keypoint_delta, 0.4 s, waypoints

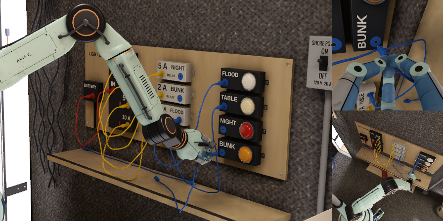R 137 428 1643, 59 44 68, -56 83 -5, 0, tips 0 -3 147, 5 5 148, -5 5 148. Base. Camera 583, 0 18 98, 100 -2 0

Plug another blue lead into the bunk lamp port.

R507500509533454500471546496t500534473i461475457m539475457 B500499500
